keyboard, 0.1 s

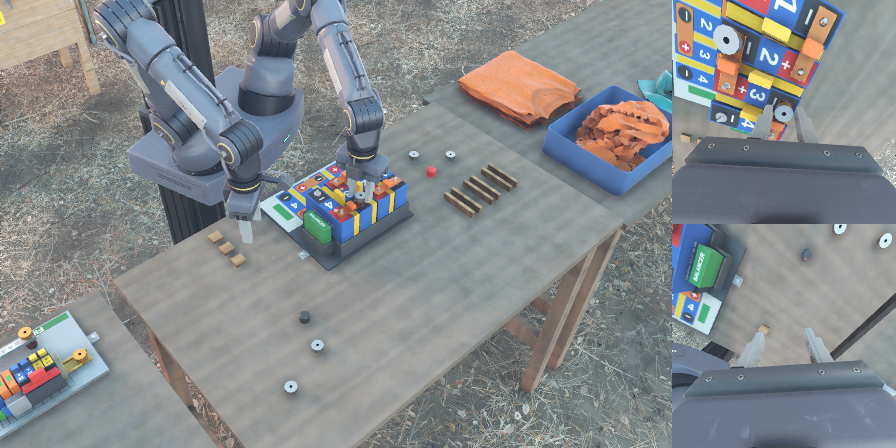R -176 998 951, 1 100 0, -17 0 -99, 57. L 59 1060 1117, 0 100 0, 84 0 -54, 32. Base. Camera 1213, 0 72 69, 100 0 0

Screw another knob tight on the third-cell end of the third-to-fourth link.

L> x32
